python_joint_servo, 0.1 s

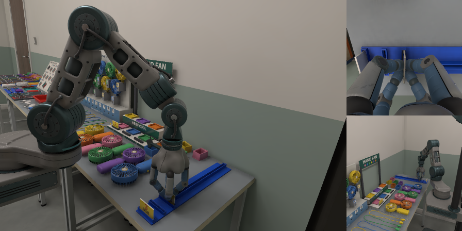R joints 57 -12 17 123 0 40 -3, 382 -365 41, 0 0 -100, 75 -66 0, 4, tips 0 -11 156, 12 0 156, 0 12 157, -11 0 157. Torso joints 546. Base. Camera -7 -760 464, 67 68 -30, 73 -68 7
arm.servo_j([0.992, -0.213, 0.297, 2.145, -0.006, 0.700, -0.048])
arm.gripper.move(0.004)
arm.move_thumb(0.000, -0.011, 0.156)
arm.move_index(0.012, 0.000, 0.156)
arm.move_middle(0.000, 0.012, 0.157)
arm.move_ring(-0.011, 0.000, 0.157)
torso.move(0.546)
base.move(0.000, 0.000, 0.000)

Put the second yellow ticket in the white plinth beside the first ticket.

arm.gripper.move(0.000)
arm.move_thumb(0.000, 0.010, 0.142)
arm.move_index(-0.019, 0.000, 0.133)
arm.move_middle(0.000, -0.023, 0.131)
arm.move_ring(0.022, 0.000, 0.132)
